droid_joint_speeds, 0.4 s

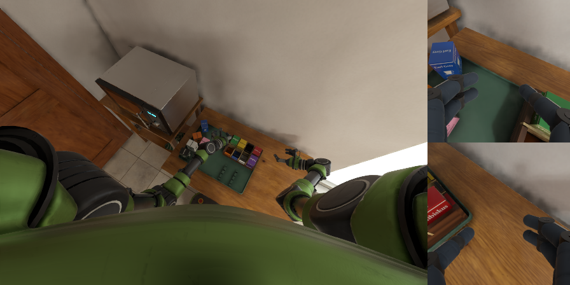R joints 51 9 61 46 -105 -5, 455 -403 104, 66 30 -69, 42 -91 0, 66, tips 0 -42 145, 12 41 146, -12 41 146. L joints -27 -3 78 51 -24 60, 552 -7 131, 77 -1 -64, -1 -100 1, 55, tips 0 37 145, 12 -36 147, -12 -35 146. Torso joints 795. Base. Head 5 66. Camera 92 4 1017, 40 4 -91, 9 -100 0

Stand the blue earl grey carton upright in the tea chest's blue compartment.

[0.00, 0.00, 0.00, 0.00, 0.00, 0.00, 0.47, 0.000, 0.000, 0.000, 0.000, 0.000, 0.000, 0.000, 0.000, 0.000, 0.41, 0.18, -0.21, 0.09, 0.01, -0.12, 0.56, 0.000, 0.000, 0.000, 0.000, 0.000, 0.000, 0.000, 0.000, 0.000, 0.000, 0.000, 0.000, 0.000, 0.00, 0.00]
